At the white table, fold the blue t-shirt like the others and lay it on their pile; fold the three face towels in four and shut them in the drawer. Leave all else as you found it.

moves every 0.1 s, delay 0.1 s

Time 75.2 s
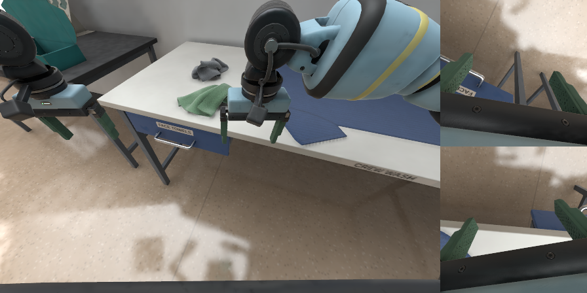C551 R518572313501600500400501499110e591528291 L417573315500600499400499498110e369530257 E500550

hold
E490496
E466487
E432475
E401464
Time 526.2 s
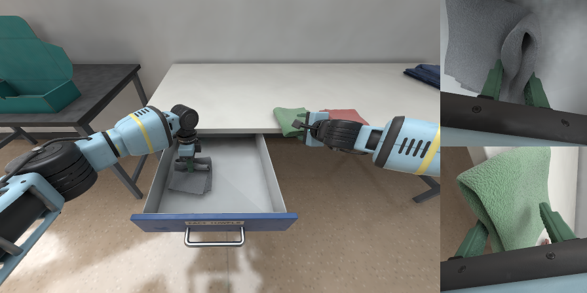C546 R579596371498553585499415553064e627544267 L471625338500598480498520598035e421563291 E500546

R500494497500500500488e501494499 L500499502503500500512
R500496496 L500499502503500500500
R500497496500500500490 L500499502504500500512
R501499497 L500499502504500500500
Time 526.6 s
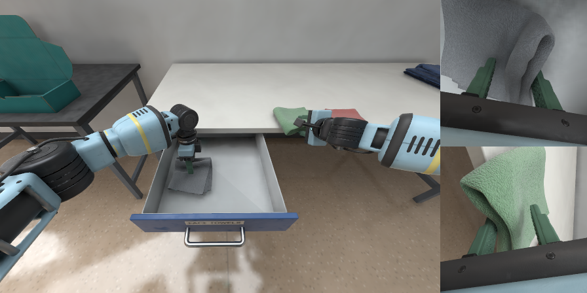C546 R579593369498553585499415553040e628541266 L471625338500599485498515599057e420563290 E500546

R500500497500500500490 L500500502503500500512
R500502497 L500500502503500500500
R500503497500500500490 L500500502503500500509
R500502497500500500490 L500499501503500500500e496496499
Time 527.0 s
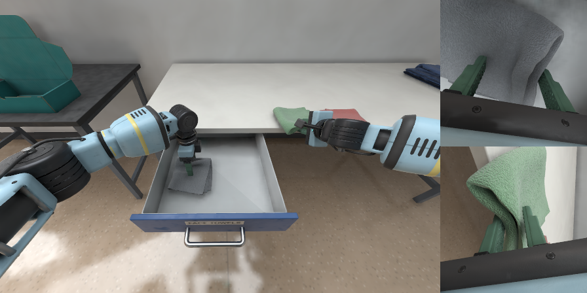C546 R580594368498553585499415553020e628541265 L471624339500600490498510599082e418563290 E500546

R500502497500500500491 L500499501503500500500
R500502497500500500491 L500499502503500500500
R500502498500500500492 L500500502503500500500
R500501499500500500493
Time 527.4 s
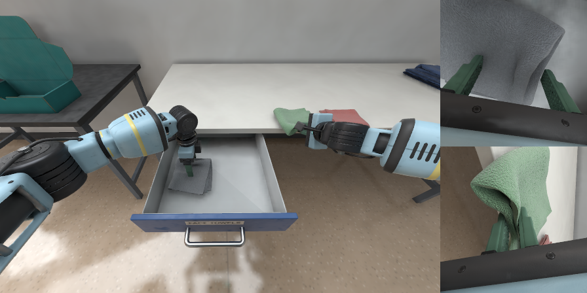C546 R579595367498553585499415553014e629542265 L471625340500600494498506600084e417562290 E500546

R500501499499500500495 L500500500501500500500
R500501500499500500495
R500501500500500500495
hold
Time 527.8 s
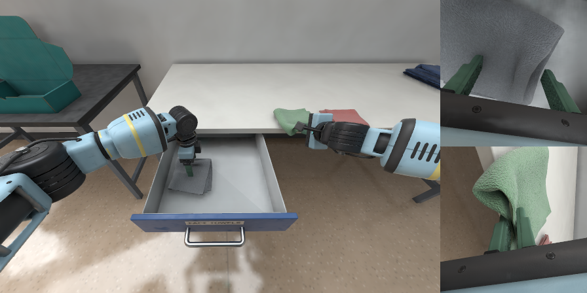C546 R579595367498553585499415553009e629542265 L471625340500600496498504600084e416562290 E500546

hold
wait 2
R501497500493500500500 L500492499501500500500
R501492500487500500500 L499484497503500500497
R499488500485500500500 L498481496504500500500
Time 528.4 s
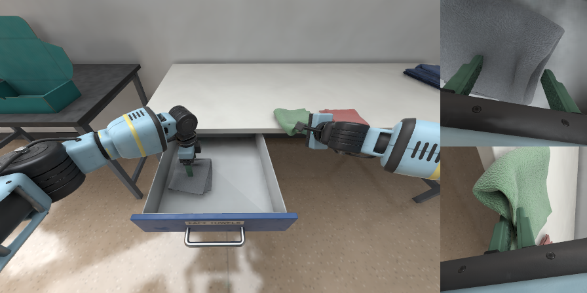C546 R580594367498555583499417555009e629541265 L471624340500600496498504600084e415562290 E500546

R499488500486500499500 L499482495503500500500
R500488500486500499500 L500482495503500500500
R500488499485500500500 L499480495503500500489
R499488499485500500500 L495476492503500500500
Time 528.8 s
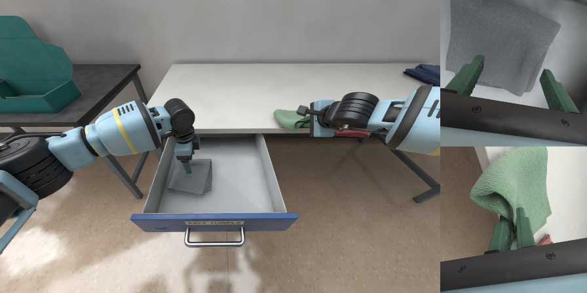C546 R580589367499571570498430571009e625533268 L471615338500600502498498600081e411558289 E500546

R499487499485500500500 L492472489504500500490e482484496
R499486498485500500500e486485510 L490469487505500500500
R500483496485500500500 L490469486504500500491
R500482496485500500500 L491469486504500500500
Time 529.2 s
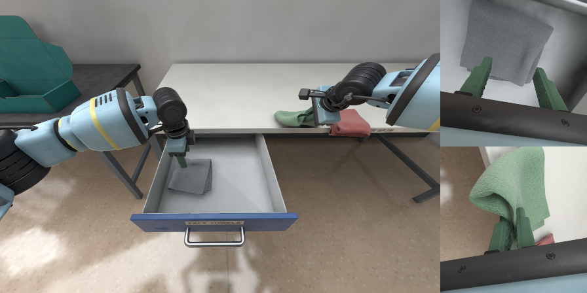C546 R580584366499584554498446584009e620527272 L468604333500600508498492600060e404552287 E500546

R500484496485500500500 L489472486504500500494
R500483496485500499500 L483478484504500500500
R499482495486500499500 L475486480503500500494
R496483490487500500500 L471490479503500500500
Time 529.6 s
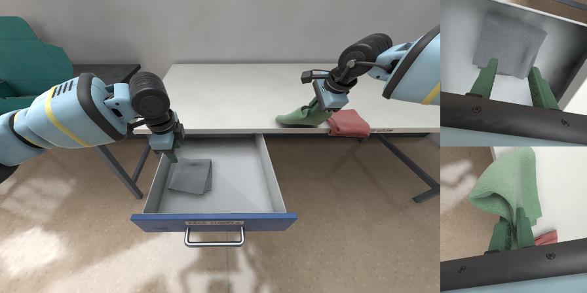C546 R580577365499594535498465594009e614523276 L463592327500599515498485599045e395547283 E500546

R494486485489500500500 L470491479503500500494
R494487484490500499500 L471491479502500501500
R494487484490500499500 L472491479502500501494
R493486483490500500500 L472491479503500500500
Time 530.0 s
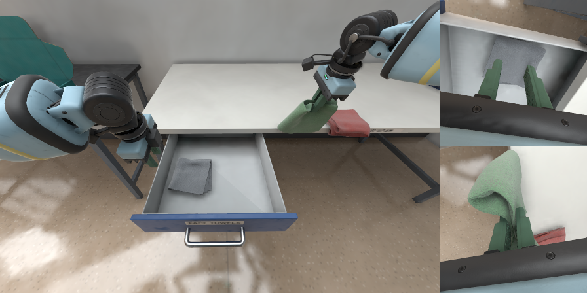C546 R578570360500598520498480598009e609519278 L450588318500598519498481598033e383546274 E500546

R492487483490500500500 L471491479503500500494
R487493481493500500500 L471491479503500500500
R481500479 L473491480503500500500
R478503477498500500500e504493494 L483495487
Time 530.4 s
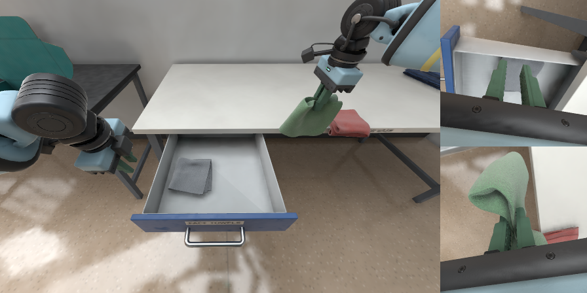C546 R574565352500600508498492600009e607517279 L438584309500597524498476597021e371545261 E500546

R478502477 Le495496493
R478503478498500500500
R478503479
R477502478
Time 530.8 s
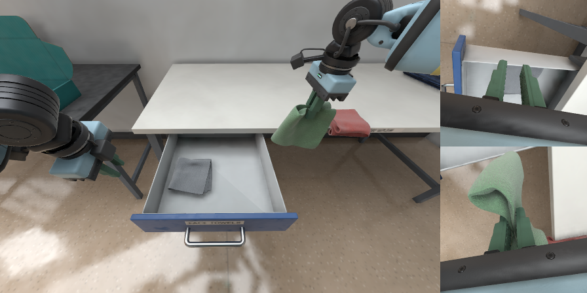C546 R564566342500600507498493600009e609514276 L434582305500597526498474597021e367543256 E500546

R477502477498500500500
R477502477
R477502478
R477502478
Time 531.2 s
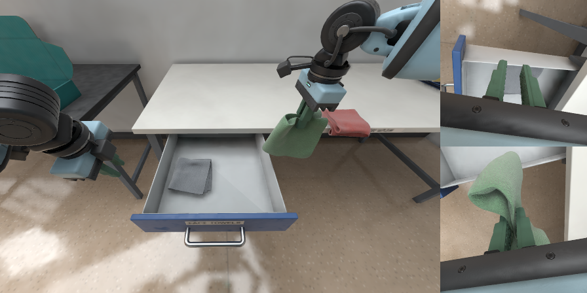C546 R554567333500600505498495600009e609513276 L434583305500597526498474597021e367543256 E500546

R477503477498500500500
R477503477
R478503478498500500500
R479506480e495505506
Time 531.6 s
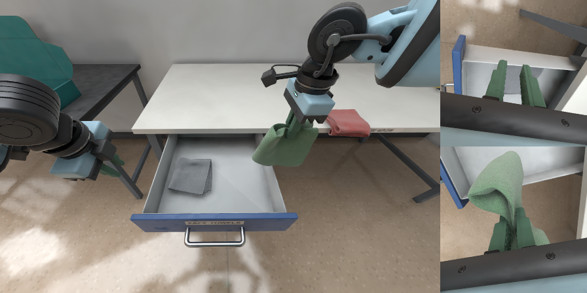C546 R544568323500600505498495600009e607511276 L434583305500597526498474597021e367543256 E500546

R481510482
R482512484
R482511484
R481511483
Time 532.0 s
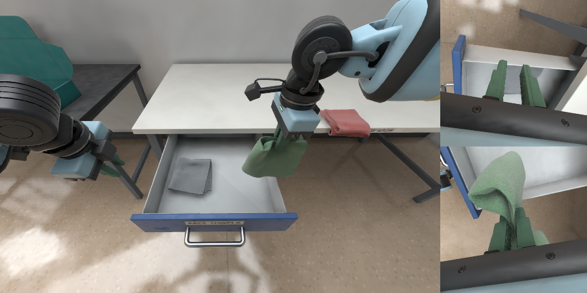C546 R536572316500600504498496600009e604513279 L434583305500597526498474597021e367543256 E500546

R481512483
R482512484
R483512484
R488514489
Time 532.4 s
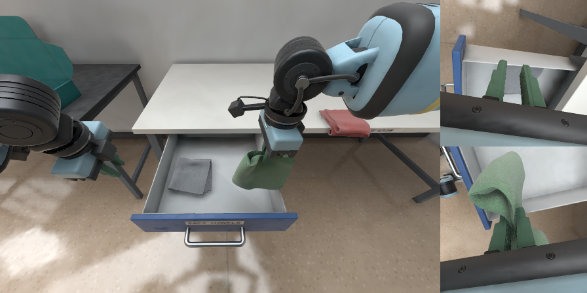C546 R527577308500600504498496600009e599513282 L434583305500597526498474597021e367543256 E500546

R494516494498500500500
R498517497
R499517498
R499517497e499503502
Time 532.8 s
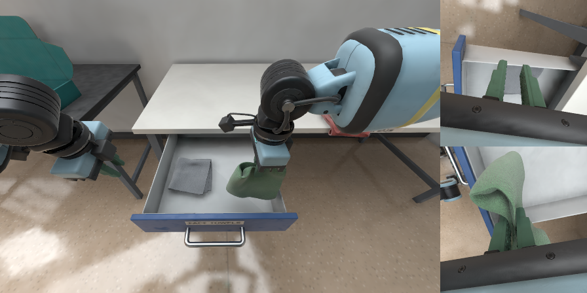C546 R524583305500600503498497600009e598516284 L434583305500597526498474597021e367543256 E500546

R498516497e499503502
R499510498
hold
hold
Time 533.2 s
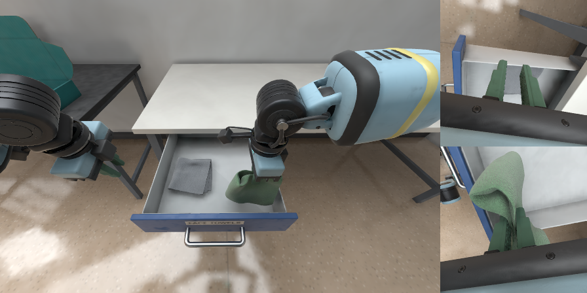C546 R524590304500600503498497600009e597517285 L434583305500597526498474597021e367543256 E500546

hold
hold
hold
hold
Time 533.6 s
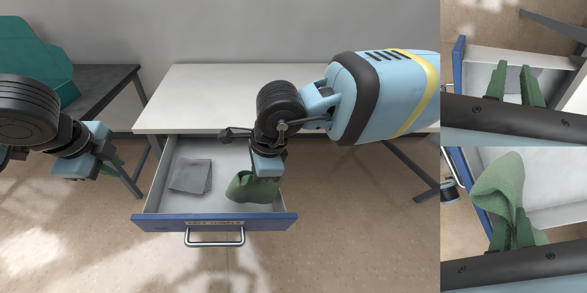C546 R524590304500600503498497600009e597517285 L434583305500597526498474597021e367543256 E500546

hold
hold
hold
hold
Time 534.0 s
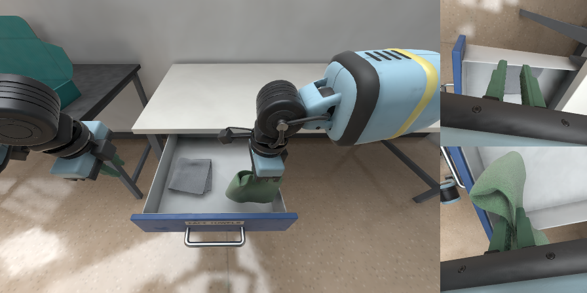C546 R524590304500600503498497600009e597517285 L434583305500597526498474597021e367543256 E500546

hold
hold
hold
hold
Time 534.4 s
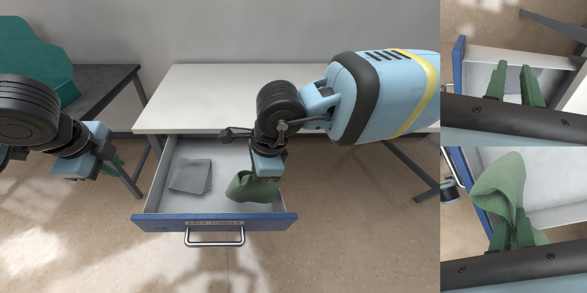C546 R524590304500600503498497600009e597517285 L434583305500597526498474597021e367543256 E500546

hold
hold
hold
hold
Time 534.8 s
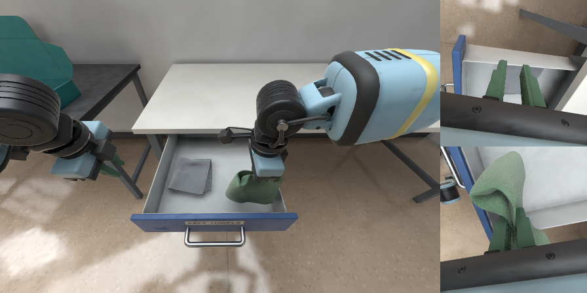C546 R524590304500600503498497600009e597517285 L434583305500597526498474597021e367543256 E500546

hold
hold
hold
hold
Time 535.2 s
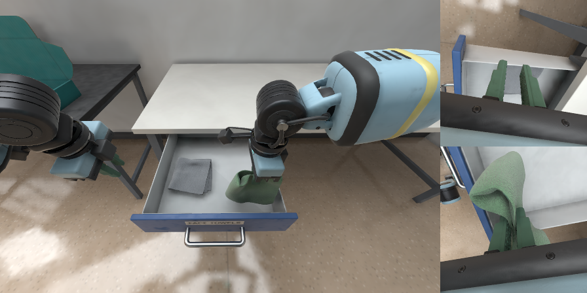C546 R524590304500600503498497600009e597517285 L434583305500597526498474597021e367543256 E500546

hold
hold
hold
R498505499
R496509498
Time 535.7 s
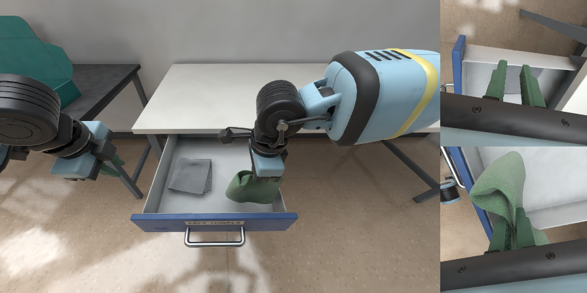C546 R524590304500600503498497600009e597517285 L434583305500597526498474597021e367543256 E500546

R495512497
R495512497
R495512497498500501500
R495511497
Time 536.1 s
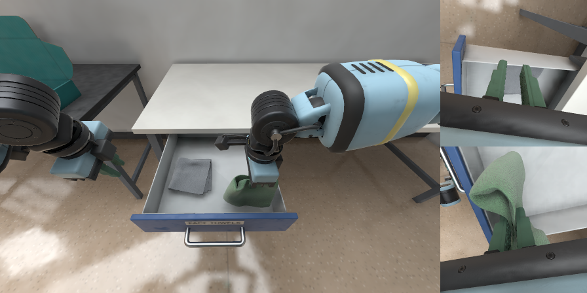C546 R522594303500600503498497600009e595520286 L434583305500597526498474597021e367543256 E500546

R496511498
R496511499
R497509502498501500500
R499507507
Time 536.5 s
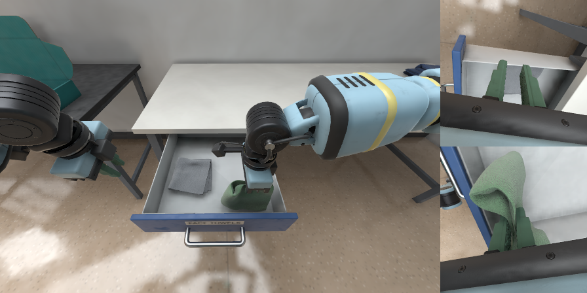C546 R520599302499600502498498600009e593523288 L434583305500597526498474597021e367543256 E500546

R500506510498500500500
R500506509498500500500
R499505509498500500500
R499505510498500500500
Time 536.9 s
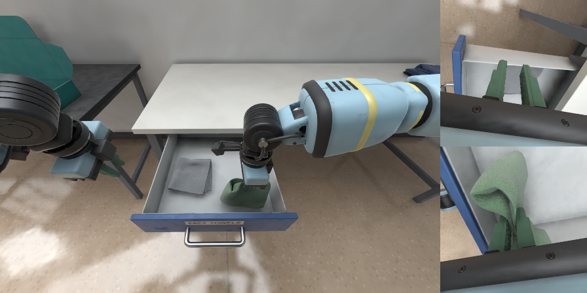C546 R520602306500600500498500600009e592525289 L434583305500597526498474597021e367543256 E500546

R500505510498500500500
R500505510498500500500
R500505511498500500500
R500505511
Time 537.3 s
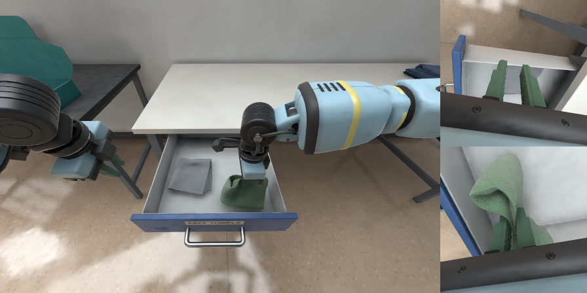C546 R520604310500600498498502600009e591527290 L434583305500597526498474597021e367543256 E500546

R500505510498500500500
R499506510
R499506510498500500500e495502502
R500505511
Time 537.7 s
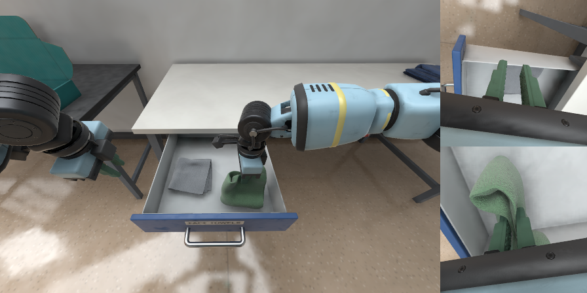C546 R520607315500600496498504600009e589530291 L434583305500597526498474597021e367543256 E500546

R500505511
R500507510498500500500
R500508510
R499508510498500500500
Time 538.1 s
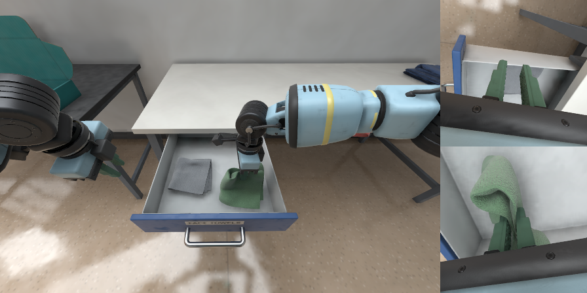C546 R520609319500600494498506600009e587531292 L434582305500597526498474597021e367543256 E500546

R499508510
R500508510498500500500
R500508510
R500508510498500500500
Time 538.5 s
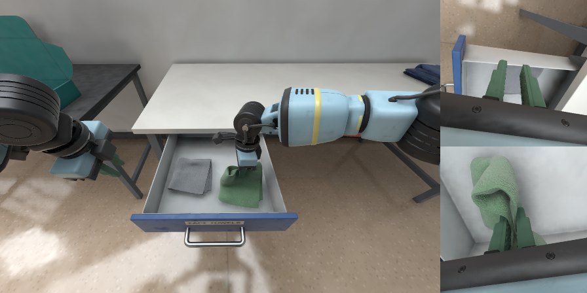C546 R519613324500600492498508600009e584535293 L434582305500597526498474597021e367543256 E500546

R500508510498500500500
R499509511497500500500
R499509512496500500500
R500509511496500500500
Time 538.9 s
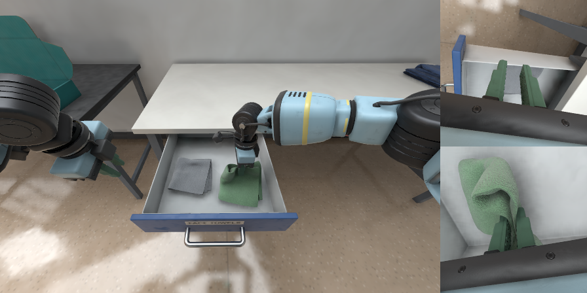C546 R519616328500599490498510599009e581538294 L434582305500597526498474597021e367543256 E500546

R500509511496500500500
R500509511497500500500
R500509510497500500500
R500507508497500500500
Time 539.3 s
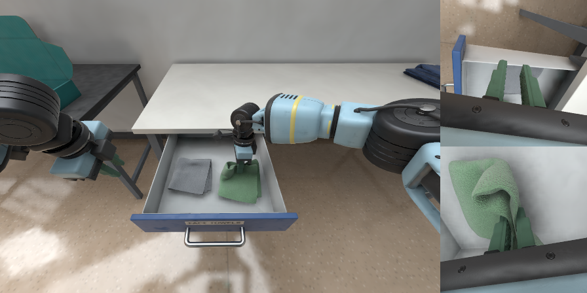C546 R519620333500599485498515599009e576543295 L434582305500597526498474597021e367543256 E500546

R499507507497500500500
R499506507497500500500
R500506507
R500506507498500500500
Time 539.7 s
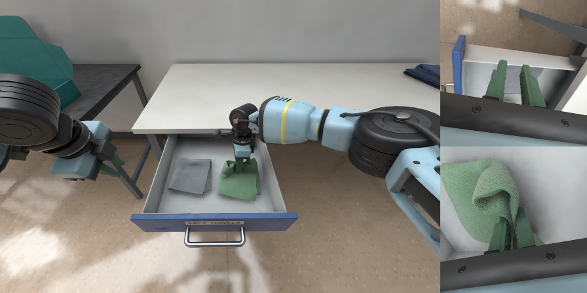C546 R519623337500598481498519598009e571547295 L434582305500597526498474597021e367543256 E500546

R500504505498500500500
hold
hold
hold
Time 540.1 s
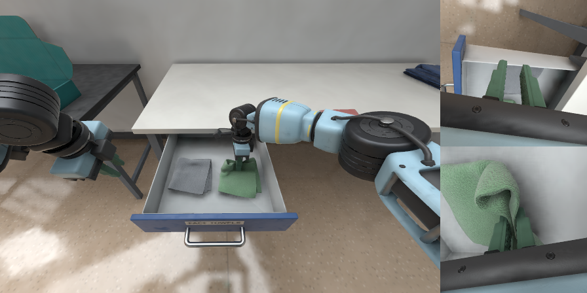C546 R519625339500598479498521598009e568549295 L434582305500597526498474597021e367543256 E500546

R500500499500500500511
hold
hold
R500500500
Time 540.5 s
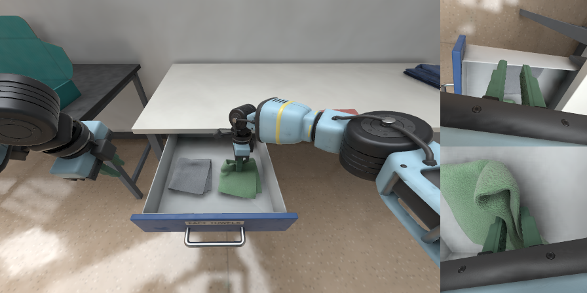C546 R519625339500598479498521598020e569549295 L434582305500597526498474597021e367543256 E500546

hold
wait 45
R500500501501500500508
R500500501502500500500
R500500501503500500515
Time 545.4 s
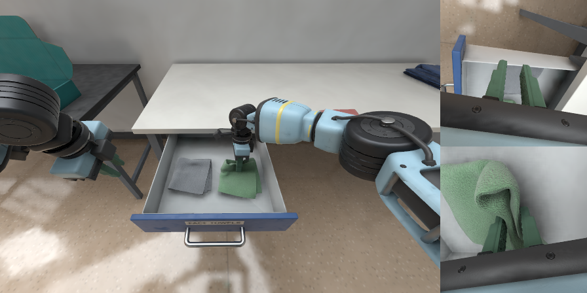C546 R519625339500598480498520598023e569549295 L434582305500597526498474597021e367543256 E500546

R500500502503500500500
R500500502503500500512
R500500502503501500500
R500499502504501500512
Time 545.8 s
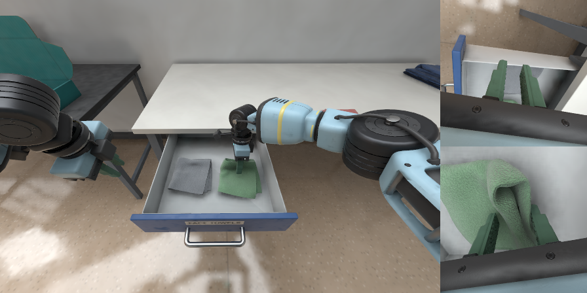C546 R519625339500599484497516599050e570548295 L434582305500597526498474597021e367543256 E500546

R501499502504500500500
R501500502503500500512
R500500502503500500500
R500500501503500500510
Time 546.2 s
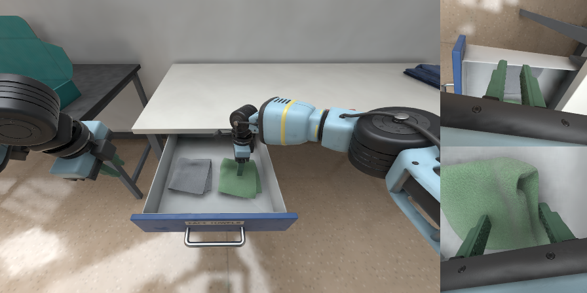C546 R519625340500599489498511599074e572546295 L434582305500597526498474597021e367543256 E500546

R500500501503500500500
R500500502503500500500
R500500502503500500500
R500500501503500500500
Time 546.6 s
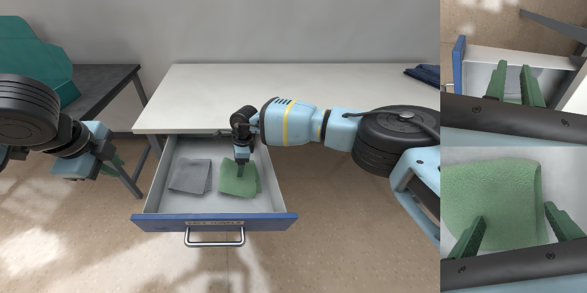C546 R519625341500600493498507600084e573546295 L434582305500597526498474597021e367543256 E500546

hold
hold
hold
R500492498501500500500
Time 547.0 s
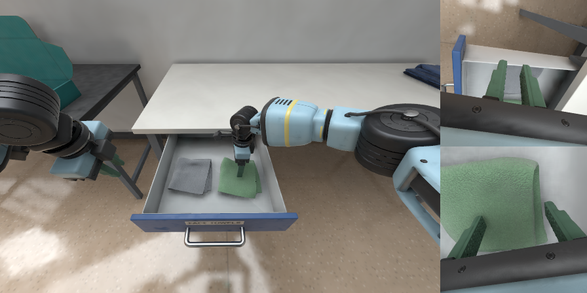C546 R519625341500600496498504600084e574545295 L434582305500597526498474597021e367543256 E500546

R500484496503500500500
R501480496503500500500e509482498
R501481496503500500500
R500481496503500500500
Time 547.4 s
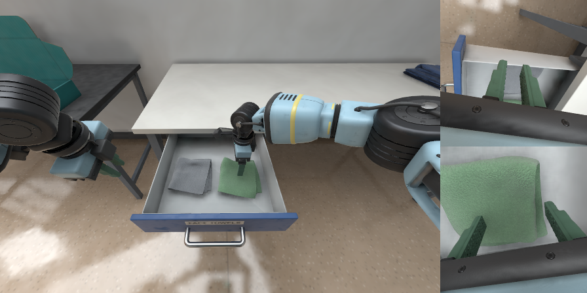C546 R519618340500600500498500600084e578539295 L434582305500597526498474597021e367543256 E500546

R501480495503500500503 L500500500
R508476494506500500500
R515473493508500500503
R518472493509500500500
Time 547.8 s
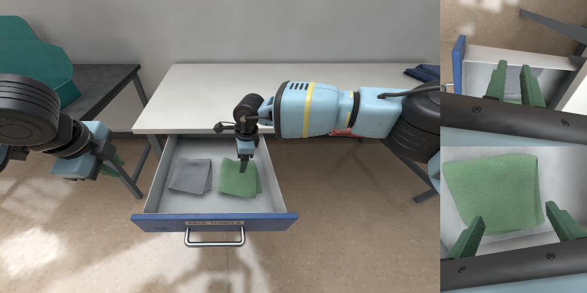C546 R520610338500600506498494600087e582533293 L434583305500597526498474597021e367543256 E500546

R518472493509500500500
R518471492509500500500
R520472493509500500503e525478484
R529482496510500500500
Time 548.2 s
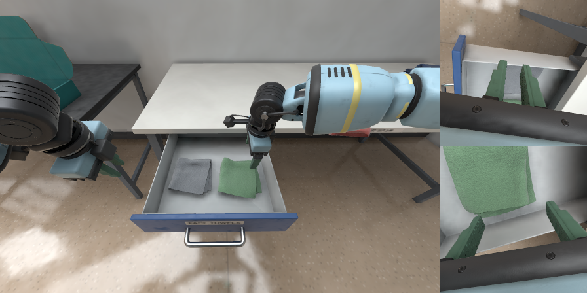C546 R528598335499598520498480598088e594524288 L434583305500597526498474597021e367543256 E500546

R539492498511500500500
R544497499512500500500
R544497500512500500500
R544497500512501500500e537503471
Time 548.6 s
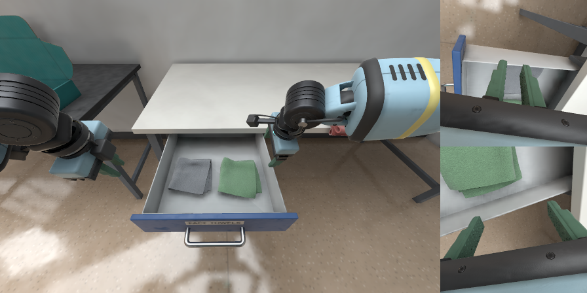C546 R543592333499593536498464593091e609520279 L434582305500597526498474597021e367543256 E500546

R544497500512501500503
R544497500512500500500e539516465
R544497500512500500503e539525462
R545496500512500500500e535522459
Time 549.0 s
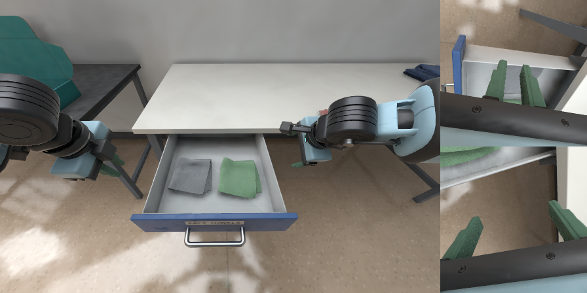C546 R562591334499586552498448586094e626525265 L434583305500597526498474597021e367543256 E500546

R545497501512500500500e528516459
R544500504511500500500
R543504507509500500500
R544505510508501500500
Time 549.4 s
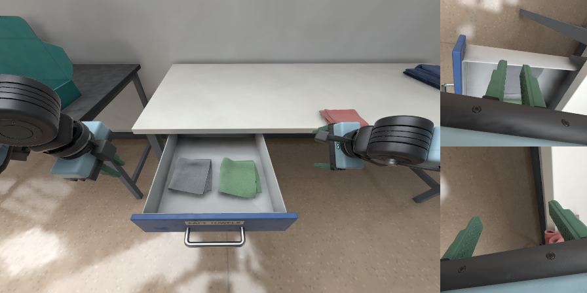C546 R581590334498575566498434575095e639533248 L434583305500597526498474597021e367543256 E500546

R543505510508501500500
R544505510509500500500
R544505510509500500500
R544505510508500500500
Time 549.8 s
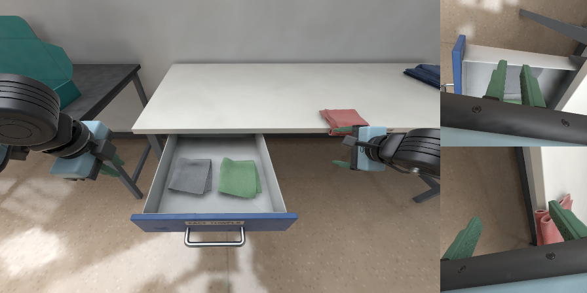C546 R600592338498567574499426567095e644539236 L434582305500597526498474597021e367543256 E500546

R542505510508500500500
R532504515506500500500
R522504521504500500500
R516504524503500501500e497495517
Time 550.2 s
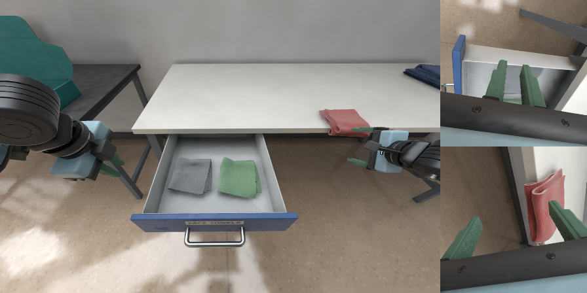C546 R617595343498559581498419558095e646543230 L434582305500597526498474597021e367543256 E500546

R516505524503501500500e495497517
R517504523504501500500
R516505521503500500500
R510502513502500500500
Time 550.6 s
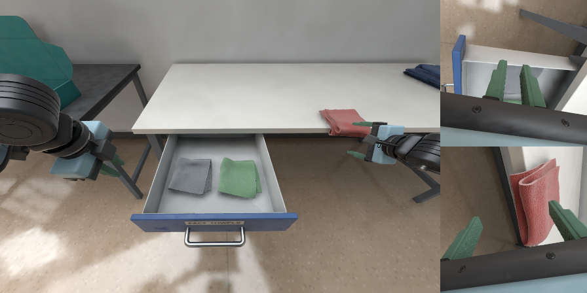C546 R625597354498554584499416554095e643542238 L434583305500597526498474597021e367543256 E500546

R503500505
hold
hold
R500501506
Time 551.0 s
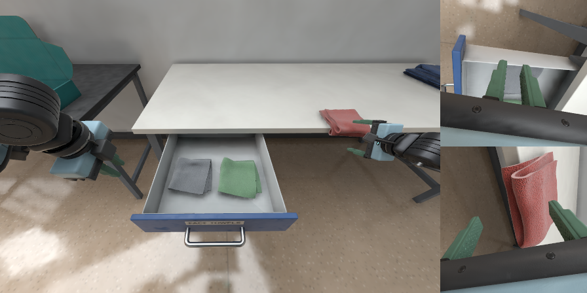C546 R626597357498553585499415553095e643542240 L434582305500597526498474597021e367543256 E500546

R501502512
R501502515
R502502515
R501501515
